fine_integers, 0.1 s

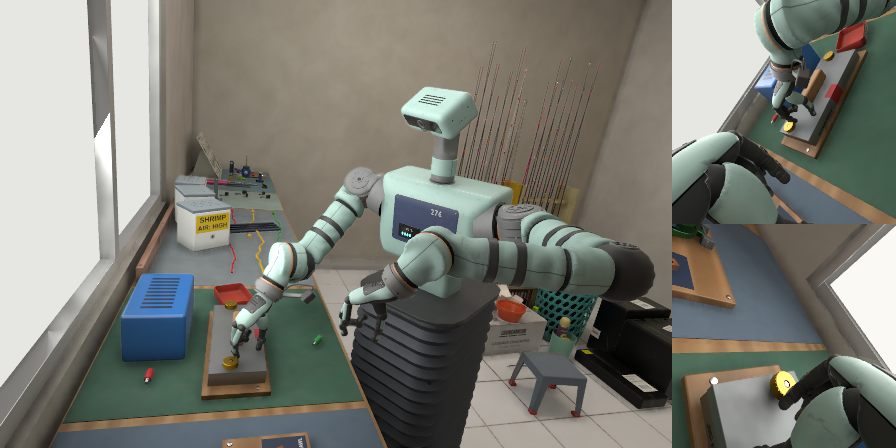R 586 -94 59, 0 1 -100, 100 -4 0, 25, tips 13 13 105, 11 65 105, 5 37 62. L 509 121 179, 0 0 -100, -55 83 0, 27, tips 13 -12 105, 13 -66 105, 5 -36 62. Base. Camera 1046 482 569, -74 -61 -29, -66 74 12
58636,-9412,5942,-22666,-21686,-55,2513,1290,1294,10471,1136,6465,10520,528,3667,6238,50874,12131,17934,-9073,30073,61,2698,1324,-1164,10499,1306,-6599,10547,517,-3645,6245,0,0,0

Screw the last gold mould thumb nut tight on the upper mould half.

58738,-7802,5879,-22617,-21722,10,2404,1218,1333,10437,1262,6232,10528,526,3677,6180,50975,12310,17839,-9079,30086,44,2741,1337,-1116,10493,1312,-6641,10546,517,-3646,6255,10,14,1
